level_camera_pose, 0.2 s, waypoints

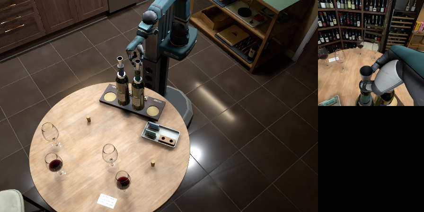R -68 1062 1020, 20 80 -56, -93 -3 -36, 8, tips 15 29 124, 16 60 126, 7 45 63. Base. Camera 1451, 4 81 58, 100 -4 0
R483766505520580444407497464008t500500500i500500500m500500500 B500500500

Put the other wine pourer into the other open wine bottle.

R483767505519580444407497464000t500516496i503484494
